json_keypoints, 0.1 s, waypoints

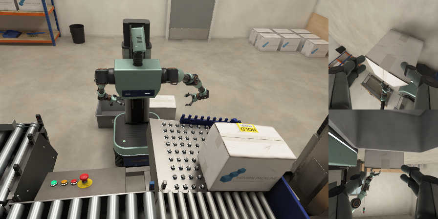R -370 -108 270, -8 92 -39, -99 -12 -8, 79, tips 0 -48 145, 12 47 147, -12 47 147. L -344 507 283, -48 -59 -65, 85 -12 -52, 79, tips 0 48 146, 12 -48 146, -12 -48 147. Camera 1452 -63 1613, -77 15 -62, 14 99 7
{"right": {"points": [-360.0, -218.4, 317.1, -320.8, -102.4, 274.0, -418.5, -114.2, 266.5], "thumb": [0.0, -48.4, 145.4], "index": [11.5, 47.4, 146.6], "middle": [-11.5, 47.4, 146.7]}, "left": {"points": [-286.0, 577.0, 360.6, -302.0, 500.8, 256.8, -385.6, 512.4, 308.3], "thumb": [0.0, 48.4, 145.7], "index": [11.5, -47.7, 146.5], "middle": [-11.5, -47.6, 146.8]}}

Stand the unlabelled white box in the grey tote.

{"right": {"points": [-371.4, -159.7, 314.5, -333.8, -49.5, 257.2, -431.6, -52.5, 272.8], "thumb": [0.0, -48.7, 145.4], "index": [11.5, 47.2, 146.3]}, "left": {"points": [-294.3, 561.9, 353.8, -311.0, 485.5, 250.1, -394.6, 497.5, 302.2], "index": [11.5, -47.3, 146.5], "middle": [-11.5, -47.2, 146.8]}}
